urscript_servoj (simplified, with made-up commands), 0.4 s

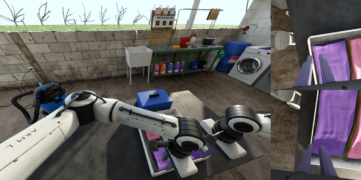R joints 68 78 -82 133 78 -83 -48, 317 -308 93, 0 0 -100, 97 23 0, 20. L joints 81 -12 -96 95 81 -87 30, 275 -134 93, 0 0 -100, 97 22 0, 20. Torso joints 395. Base. Head 0 37. Camera 157 0 578, 80 0 -60, 0 -100 0
right: servoj([1.1928, 1.3617, -1.4309, 2.3148, 1.3533, -1.4519, -0.8401])
right: rq_move(216)
left: servoj([1.4107, -0.2093, -1.6669, 1.6516, 1.4092, -1.5254, 0.5286])
left: rq_move(215)
set_torso([0.395])
set_base([0.000, 0.000, 0.0000])
set_head([-0.0012, 0.6498])

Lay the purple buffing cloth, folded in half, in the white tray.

right: servoj([1.2569, 1.2672, -1.3752, 2.3103, 1.4321, -1.5557, -0.7654])
right: rq_move(164)
left: servoj([1.4546, -0.1184, -1.6043, 1.7394, 1.4602, -1.5715, 0.5227])
left: rq_move(163)
